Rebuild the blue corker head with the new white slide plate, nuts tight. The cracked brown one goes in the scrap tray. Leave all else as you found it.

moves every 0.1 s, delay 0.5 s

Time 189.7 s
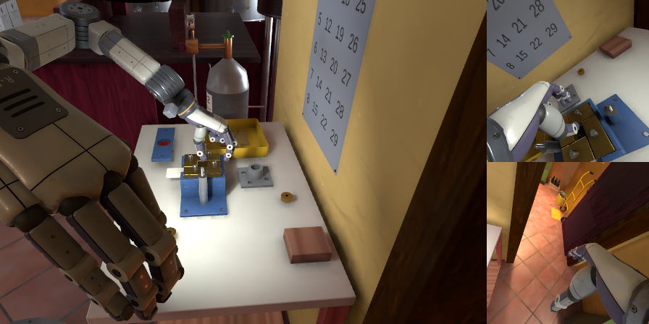C535 R474551293500600500592500461096t515488623i521606624m504606625r487607622l472604602e399549257 L487623438506600494400505492043t515482624i523424626m506423626r490459563l478460558e396556489

L528532509502499501500
L516526506
L506516503501499500500
L501508501
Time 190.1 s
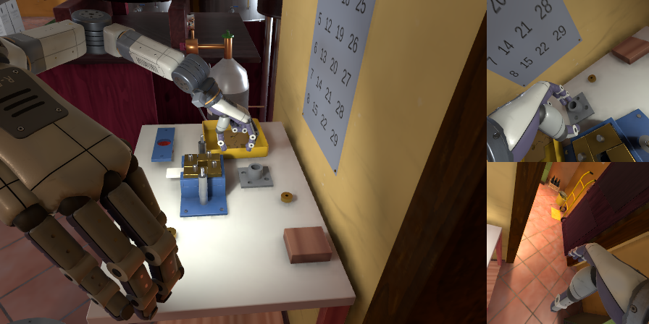C535 R475551293500600500592500461096t515488623i521606624m504606625r487607622l472604602e399548257 L503621444503600497400502491050t515486624i523421626m507421626r490460565l479461559e406560485

L500503500
hold
hold
hold
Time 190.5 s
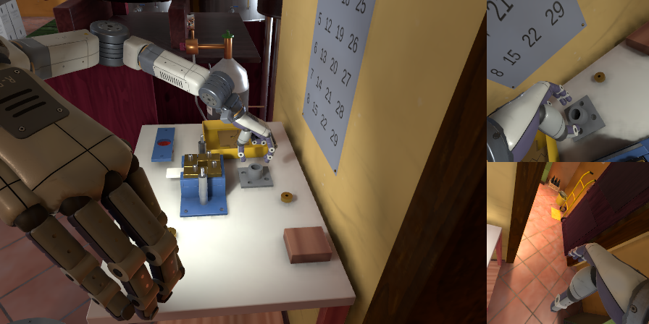C535 R475551293500600500592500461096t515488623i521606624m504606625r487607622l472604602e399548257 L514633449500600499401500490051t515486624i523421626m507421626r490460566l479461559e416566480

hold
hold
L500505500
L500510500
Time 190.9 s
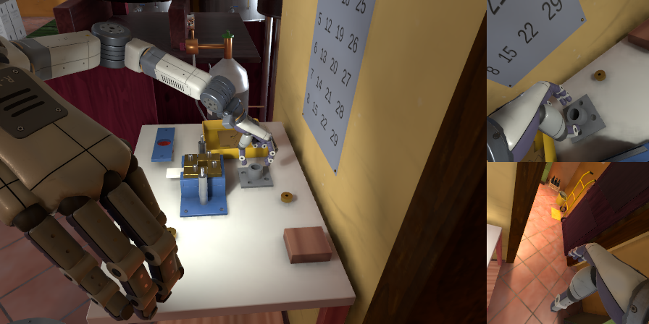C535 R475551293500600500592500461096t515488623i521606624m504606625r487607622l472604602e399548257 L515635449500600500401500489051t515486624i523421626m507421626r490460566l479461559e417566480

L499514500
L500514500
L500513501
L500510500t500494500i500506500m500506500
L500505500t500488500i500512500m500512500
L500502500t500488500i500513500m500513500
